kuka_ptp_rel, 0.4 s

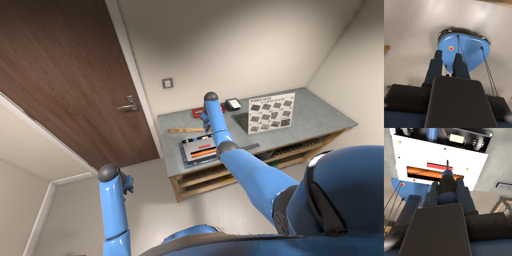R joints 7 43 61 0 -103 -29, 666 -290 1079, 0 0 -100, 37 -93 0, 30. L joints 3 -2 114 0 -112 -3, 415 234 1005, 0 0 -100, 0 -100 0, 22. Torso joints 844. Base. Head -16 49. Camera 105 -22 1766, 63 -18 -76, -28 -96 0

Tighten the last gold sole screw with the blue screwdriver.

R: PTP_REL {A1 -3.92, A2 1.46, A3 -2.67, A4 -0.09, A5 1.05, A6 -42.79}
R: GRIP(0.1)
L: PTP_REL {A1 -0.05, A2 -0.02, A3 0.05, A4 -0.02, A5 -0.02, A6 0.05}
